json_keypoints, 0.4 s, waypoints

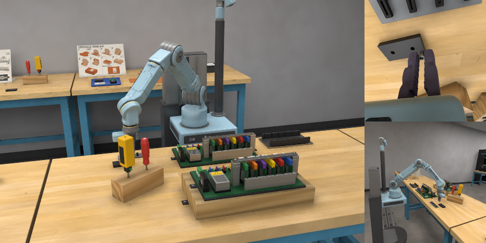R 470 -394 57, 0 -1 -100, -1 100 -1, 9. Base. Camera 1901 -507 686, -92 22 -33, 24 97 -2
{"arm": {"points": [470.5, -392.6, 176.6, 470.4, -408.3, 56.8, 470.2, -379.1, 56.5]}, "base": [0.0, 0.0, 0.000]}

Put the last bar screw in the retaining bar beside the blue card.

{"arm": {"points": [451.9, -294.9, 194.6, 455.5, -304.1, 74.6, 446.3, -286.4, 74.6]}}
